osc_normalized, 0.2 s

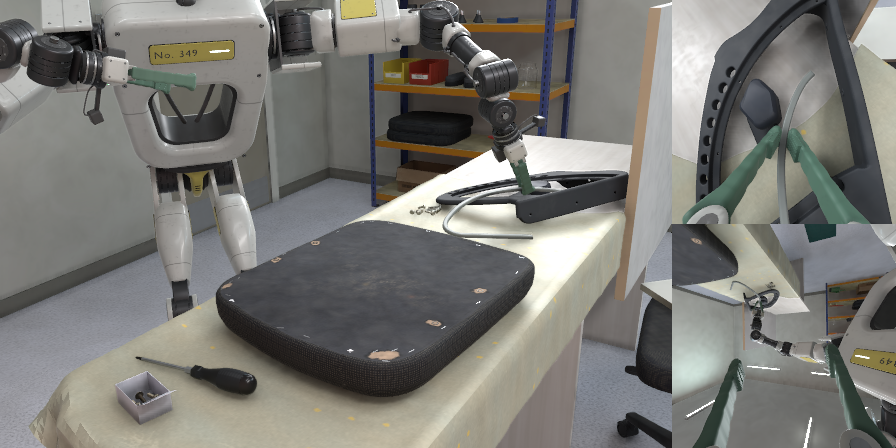R 465 -72 396, -25 93 -27, -94 -30 -14, 124. L 458 797 55, -11 46 -88, 96 -17 -21, 9. Camera 1885 -187 580, -90 28 -34, 31 95 -4

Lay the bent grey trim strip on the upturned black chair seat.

[0.000, -0.001, 0.000, 0.000, 0.000, 0.000, -1.00, 0.026, 0.027, 0.105, 0.009, -0.078, -0.027, 1.00]
